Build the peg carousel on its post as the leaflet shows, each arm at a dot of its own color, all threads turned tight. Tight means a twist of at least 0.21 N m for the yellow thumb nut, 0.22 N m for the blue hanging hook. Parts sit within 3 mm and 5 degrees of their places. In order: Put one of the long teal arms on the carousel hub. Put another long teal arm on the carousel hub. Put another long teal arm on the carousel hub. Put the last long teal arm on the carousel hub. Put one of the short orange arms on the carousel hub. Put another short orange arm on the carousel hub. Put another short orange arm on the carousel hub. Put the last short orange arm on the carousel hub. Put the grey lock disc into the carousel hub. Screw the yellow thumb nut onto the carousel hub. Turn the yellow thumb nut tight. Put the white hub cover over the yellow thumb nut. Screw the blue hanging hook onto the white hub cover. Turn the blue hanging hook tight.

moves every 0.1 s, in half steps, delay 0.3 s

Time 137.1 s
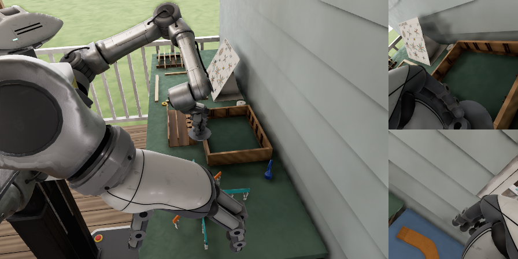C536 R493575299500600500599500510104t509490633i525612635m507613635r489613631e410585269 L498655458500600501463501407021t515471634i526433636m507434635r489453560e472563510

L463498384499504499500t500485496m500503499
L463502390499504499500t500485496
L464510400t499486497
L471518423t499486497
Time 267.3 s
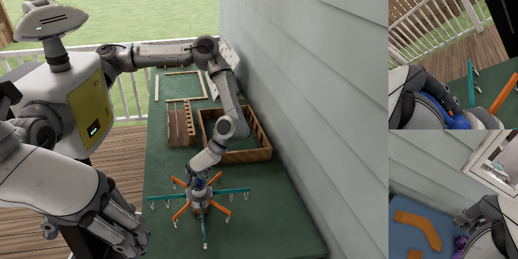C536 R465575299500600500599500483104t509490633i525612635m507613635r489613631e377585293 L497675410499600499592501539020t515469633i525432636m506433635r489438631e506591492

L499498501500532497500t501478493
L500498503500518497500t501478493
L498496504t501478492
Lt500478493m501506498
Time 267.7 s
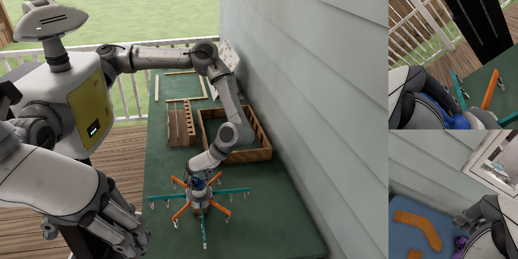C536 R465575299500600500599500483104t509490633i525612635m507613635r489613631e377585293 L496675410499600500599501514020t515469634i524431636m505434635r489438631e505592486

Lt500478493
L497498503500500500500t500478493
Lt500478492
L498498504t500478492
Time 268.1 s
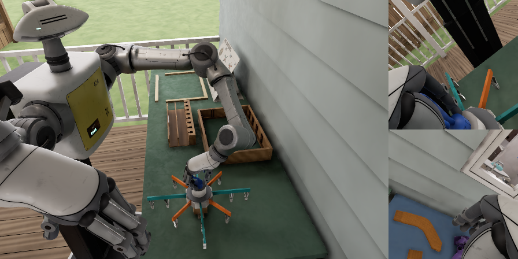C536 R465575299500600500599500483104t509490633i525612635m507613635r489613631e377585293 L497675410500600500600500506021t515469634i524431636m506434635r489438631e504592484

Lt500478493
Lt499481494i499516495m500505498
Lt500492498i500507498m500502499
L500496506500502497500t500501500i500499500m500499500
Lr500499500
Lm500499500r500498500
L497498503500502500500t500501500i499500500m500499500r500498500
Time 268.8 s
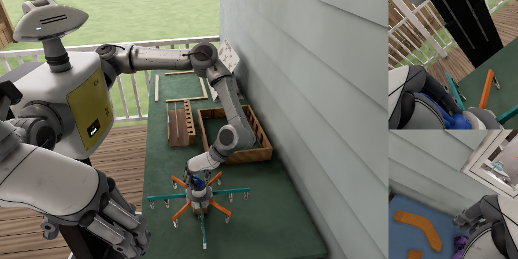C536 R465575299500600500599500483104t509490633i525612635m507613635r489613631e377585293 L497675410500600500600500506022t515470634i524430636m506434635r489438631e504592484

Lt500502500i500499500m500497500r500497500
Lt499506500i500493500m500492500r500493500
Lt499508500i501490499m500489500r500487500
Lt498510500i501490499m500488500r500489500
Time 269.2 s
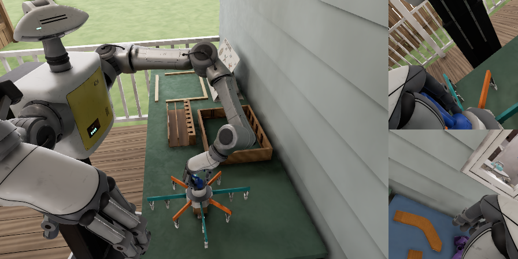C536 R465575299500600500599500483104t509490633i525612635m507613635r489613631e377585293 L496675410500600500600500505025t515472634i523429636m506432635r489436631e504592484

Lt498510500i501491499m500489500r500486500
Lt498510500i500491500m500490500r500487500
Lt498510500i500490500m500490500r500486500
Lt499508500i500492500m500492500r500489500
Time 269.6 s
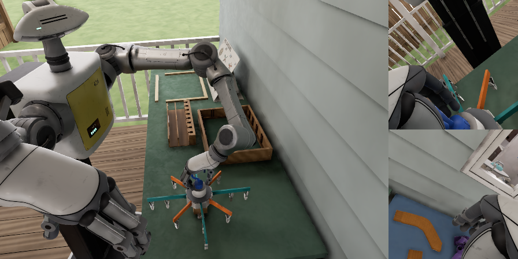C536 R465575299500600500599500483104t509490633i525612635m507613635r489613631e377585293 L496675410500600500600500505050t513483634i525416635m506417635r489421631e504592484

Lt499504500
Lt500501500
hold
hold
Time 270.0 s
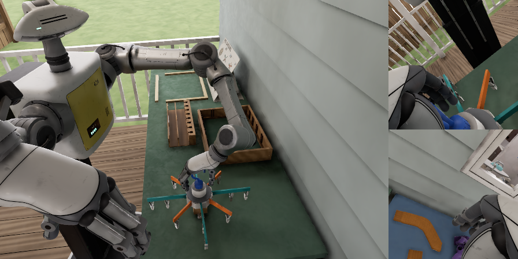C536 R465575299500600500599500483104t509490633i525612635m507613635r489613631e377585293 L497675410500600500600500505070t511493634i525406635m506407635r489406631e504592484

L500500503
hold
L497498503
hold
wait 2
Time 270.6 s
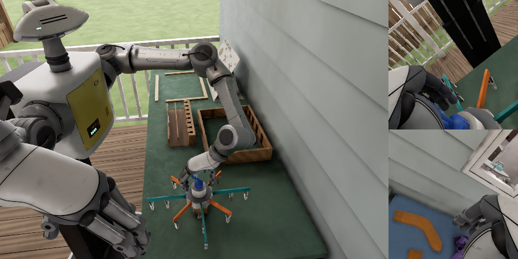C536 R465575299500600500599500483104t509490633i525612635m507613635r489613631e377585293 L497675410500600500600500505071t511493634i525406635m506406635r489405631e504592484

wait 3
L500486503
L500470503
L497452503
L496436501
L497418503
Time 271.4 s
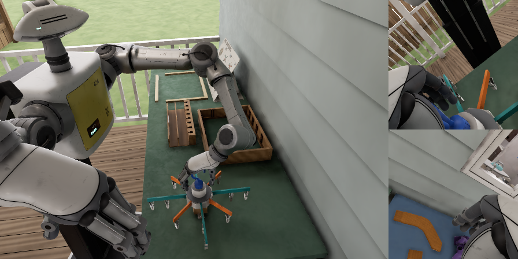C536 R465575299500600500599500483104t509490633i525612635m507613635r489613631e377585293 L497674410500600500600500505071t511493634i525405635m506406635r489405631e504591484

L500402503
L514402489
L533410474
L545426460
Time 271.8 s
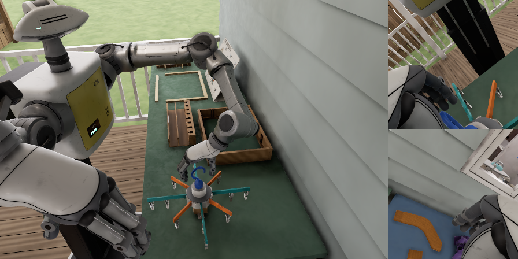C536 R465575299500600500599500483104t509490633i525612635m507613635r489613631e377585293 L497660410500600500600500505071t511493634i525405635m506406635r489405631e504583486

L552444456
L545462463
L531474474
L516484488
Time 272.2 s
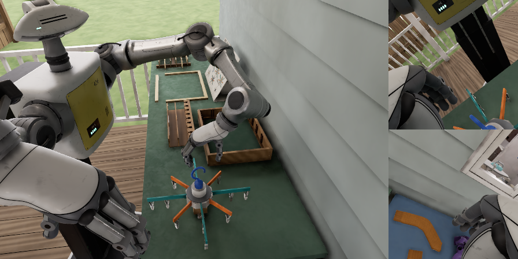C536 R465575299500600500599500483104t509490633i525612635m507613635r489613631e377585293 L505639404499600500600501505072t511493634i525405635m506406635r489405631e501575477

hold
hold
hold
L493504507500488500500
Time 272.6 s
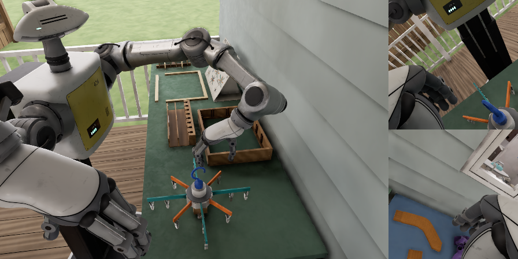C536 R465575299500600500599500483104t509490633i525612635m507613635r489613631e377585293 L511634398499600500600501505072t511493634i525405635m506406635r489405631e499576471

L486510511500474500500
L482514516499460499500
L479518522499448499500e515484571
L477520525499440501500
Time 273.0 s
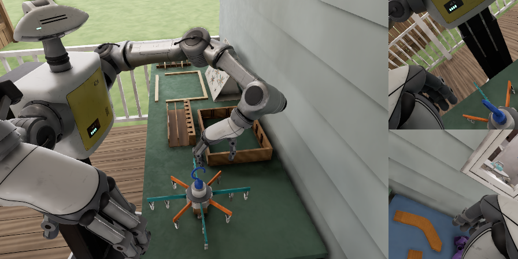C536 R465575299500600500599500483104t509490633i525612635m507613635r489613631e377585293 L511635399500600500600500509072t511493634i525405635m506406635r489405631e499576473

L474520525499438501500
L474520522499436501500
L474520522497434500500
L474522522497436500500
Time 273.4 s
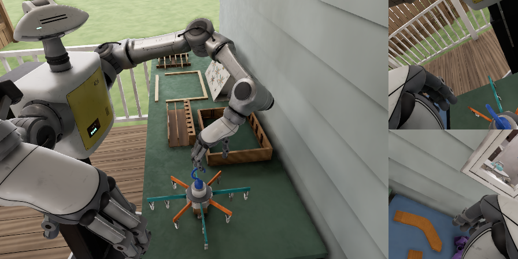C536 R465575299500600500599500483104t509490633i525612635m507613635r489613631e377585293 L507639402501600501590499544072t511493634i525405635m506406635r489405631e502572488

L474526525499440501500
L474548525499460501500
L475568520497484500500
L485564514
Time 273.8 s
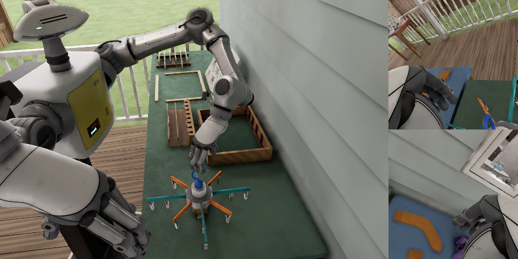C536 R465575299500600500599500483104t509490633i525612635m507613635r489613631e377585292 L500645407500600501554499584072t511493634i525405635m506406635r489405631e501565507

L496548507
L497524503500500500500
hold
hold
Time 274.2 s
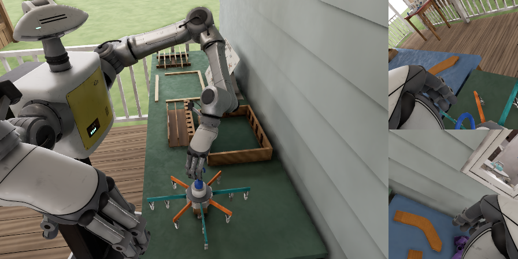C536 R465575299500600500599500483104t509490633i525612635m507613635r489613631e377585293 L497658410500600500542500591072t511493634i525405635m506406635r489405631e503571508

L497498503
L498502504t500498500i500502500m500502500r500502500
L500514503t501495500i500505500m500505500r500505500
L500526503t501495500i500505500
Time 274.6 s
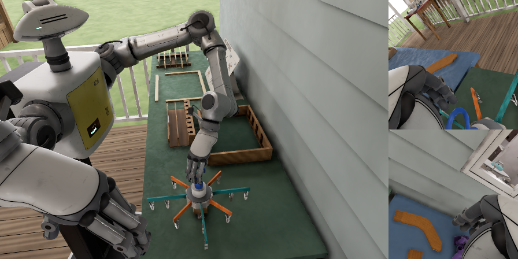C536 R465575299500600500599500483104t509490633i525612635m507613635r489613631e377585292 L497660410500600500542500591072t511493634i525405635m506406635r489405631e503571508

L497538503t501495500i500505500m500505500r500505500
L497546503t501495500i500505500m501505500r500505500
L499544501i500505500m501505500r500505500
L497536503t501496500i500505500m500505500r500505500
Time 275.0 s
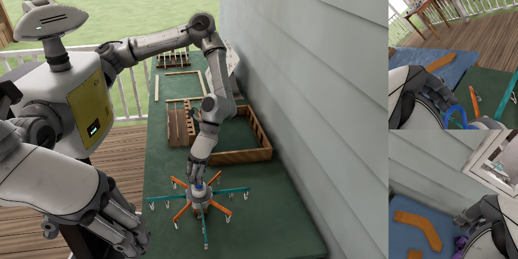C536 R465575299500600500599500483104t509490633i525612635m507613635r489613631e377585293 L497663410500600500542500591063t512489634i525410635m506410635r489409631e503573508

L497522503t501496500i500505500m500505500r500505500
L499512501t501496500i500505500m500505500r500505500
Lt501496500i500505500m500505500r499505500
Lt501496500i500505500m500505500r499505500
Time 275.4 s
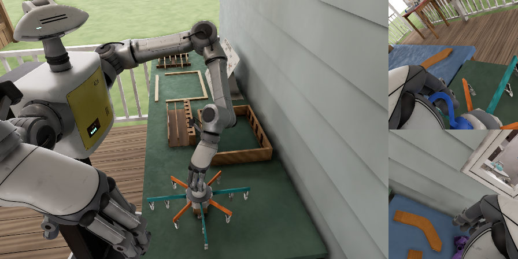C536 R465575299500600500599500483104t509490633i525612635m507613635r489613631e377585293 L497674410500600500542500591050t513483634i525417635m507417636r489416631e505581506

Lt501496500i500505500m500505500r500505500
L498498504t501496500i500505500m500505500r500505500
Lt501497500i500505500m500505500r500505500
Lt501497500i500505500m500505500r500505500
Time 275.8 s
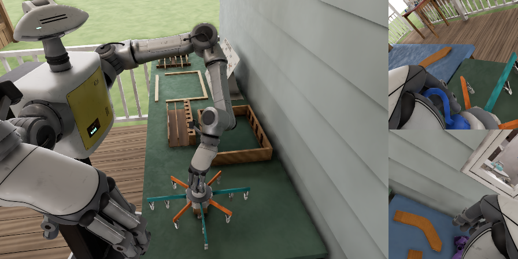C536 R465575299500600500599500483104t509490633i525612635m507613635r489613631e377585293 L497675410500600500542500591040t514479634i525423635m507423636r488422631e505581506

Lt501497500i500505500m500506500r500505500
Lt501496501i500505500m500501500r500505500
Li500500499r500505500
L500498503500504500500t501495500i500499500r500505500
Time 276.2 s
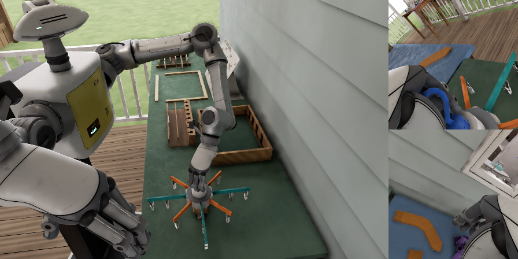C536 R465575299500600500599500483104t509490633i525612635m507613635r489613631e377585293 L497675410500600500542500591030t514475634i525429635m507429636r488428631e505581506

L500498503500520500500t501492498i499506499m500505499r500504500
L499498501500538500500t501485496i499513497m500508498r500503500
L497500503500560500500t502479493i498517494m500510496
L497500503500580500500t502477492i498517494
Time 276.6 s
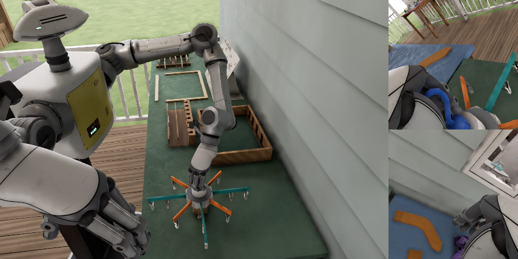C536 R465575299500600500599500483104t509490633i525612635m507613635r489613631e377585293 L497675410500600500543500590025t515471635i525430635m507430636r489435631e505582506

L497498503500596500500t502477492i498518494m500507497
L497498503501606499500t501478493
L497498503501610499500t501478493
L497498506501610499500t501478493m500503499
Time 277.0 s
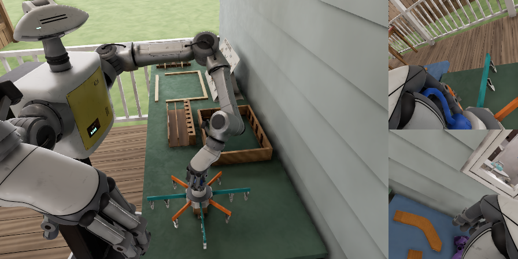C536 R465575299500600500599500483104t509490633i525612635m507613635r489613631e377585293 L497675410500600500577500563021t515469634i525430636m506434635r489438631e506589500

L497498508501606499500t501477492i497522493m500502500r500501500e472492394
L498498510501602499500t501478492i498523492r500502500e469486403
L502498511503588497500t500481493i499522493m500503499
L507498513502572496500t500482494i500519494
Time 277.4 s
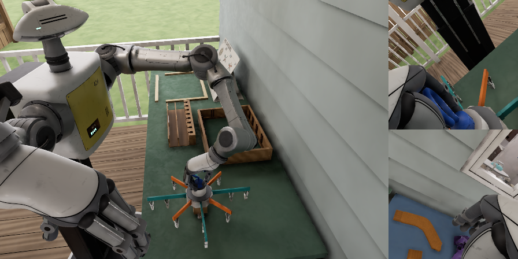C536 R465575298500600500599500483104t509490633i525612635m507613635r489613631e377585293 L497675409500600499599500488017t516467634i525430636m506439633r489438631e504593480

L509500513502562496500t499482494
L512500513502556496500t501481493
L514500512502552496500t501482493
L517500512502550496500t501484494
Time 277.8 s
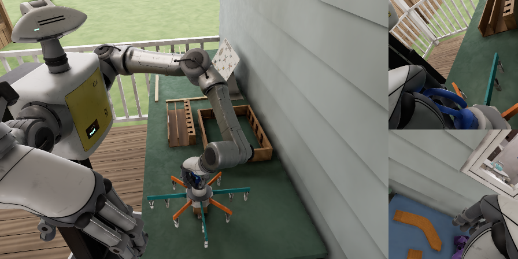C536 R464575298500600500599500483104t509490633i525612635m507613635r489613631e377584293 L495675409498600499570500429010t516463632i523433636m506441633r489440631e498590464

L519502512500550494500t501485495
L521500511500550494500t500487495
L522500509499550496500t501486495i500516495m500503500r500503500
L525500506499552496500t500487495i500516495
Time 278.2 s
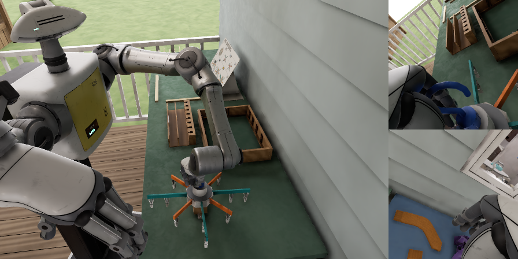C536 R464575299500600500599500483104t509490633i525612635m507613635r489613631e377584293 L494675409498600500537501407003t518457631i523435635m506442632r489440631e495587458

L527500505499552496500t500488496i500515495m500503500r500503500
L527502502499552496500t500488495i500515494m500503499r500503500
L528502501497552494500t500489495
L528500498496550496500t500490495
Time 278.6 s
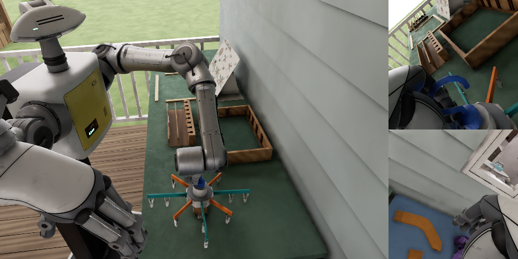C536 R464575299500600500599500483104t509490633i525612635m507613635r489613631e377584293 L493675410498600501500501400000t518453630i522439635m506444633r489442631e493582456

L528500495497550497500t500490495i501513495
L530500494497550497500t500490495e492470497
L529500492496546496500t500488495i501513495m500503499
L526500490496536496500t500488495
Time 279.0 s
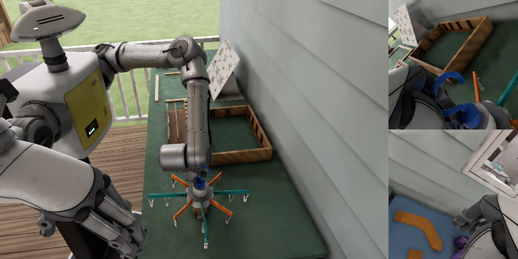C536 R464575300500600500599500483104t509490633i525612635m507613635r489613631e377584293 L493675411498600501462500407000t519451630i521441634m506445633r489445631e492577455

L526500487497520497500t500487495
Lt501486494i501512495
L524500488496502498500t501486494m500502499
Lt501485494
